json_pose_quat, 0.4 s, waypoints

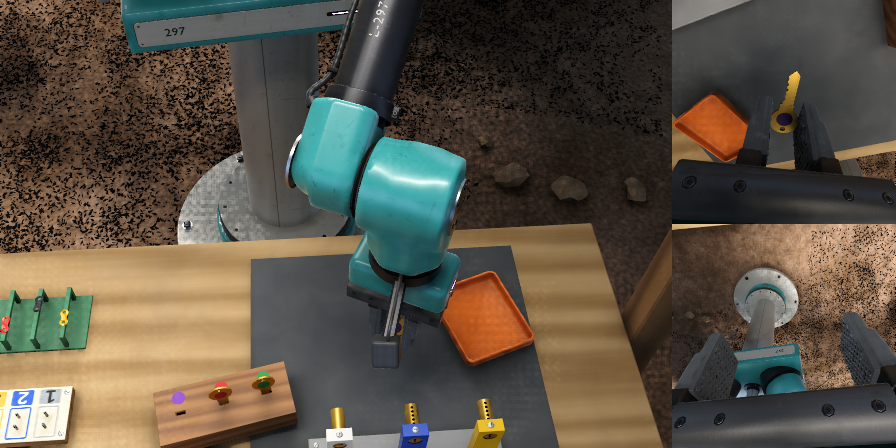R 504 -246 334, 0 0 -100, 0 -100 0, 94. L 777 46 83, 9 -4 -100, -55 -83 -1, 23. Camera 1164 -86 793, -59 10 -80, 17 98 0
{"right": {"position": [0.504, -0.246, 0.334], "rotation": [0.000, -1.000, 0.000, 0.000], "gripper": 0.094}, "left": {"position": [0.777, 0.046, 0.083], "rotation": [0.007, 0.956, -0.288, 0.048], "gripper": 0.023}}

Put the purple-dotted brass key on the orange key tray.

{"left": {"position": [0.753, 0.128, 0.063], "rotation": [0.009, 0.870, -0.492, 0.026], "gripper": 0.000}}
